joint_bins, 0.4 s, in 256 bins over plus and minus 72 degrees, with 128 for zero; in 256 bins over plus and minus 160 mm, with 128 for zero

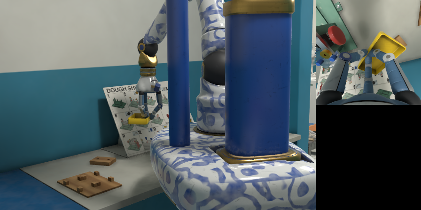R joints 8 24 38 123 -21 39 -28, 403 158 170, 1 2 -100, 31 95 2, 0, tips 0 -10 146, 6 4 146, -6 4 146. Torso joints 589. Base. Camera -885 347 407, 97 -17 -15, -18 -98 -3

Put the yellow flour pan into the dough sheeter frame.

160 108 124 139 149 130 109 1 128 128 128 127 129 127 130 130 127 128 128 128 128
